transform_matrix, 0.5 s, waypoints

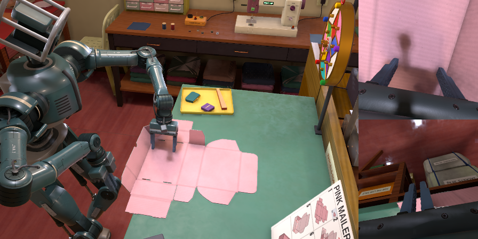R 346 -211 894, 28 -1 -96, 0 100 -1, 10. L 475 52 876, 0 -20 -98, -100 0 0, 81. Base. Camera 765 -1011 1848, -16 78 -60, 98 20 -1
right matrix: -0.961 -0.001 0.278 0.346 -0.002 1.000 -0.006 -0.211 -0.278 -0.006 -0.961 0.894; gripper: 0.010
left matrix: -0.004 -1.000 0.001 0.475 -0.980 0.004 -0.197 0.052 0.197 -0.002 -0.980 0.876; gripper: 0.081
base: 0.000 0.000 0.000

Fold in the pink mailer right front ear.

right matrix: -0.963 0.000 0.270 0.424 -0.002 1.000 -0.006 -0.181 -0.270 -0.006 -0.963 0.890; gripper: 0.000
left matrix: -0.015 -1.000 0.006 0.476 -0.980 0.014 -0.198 0.052 0.198 -0.009 -0.980 0.856; gripper: 0.080
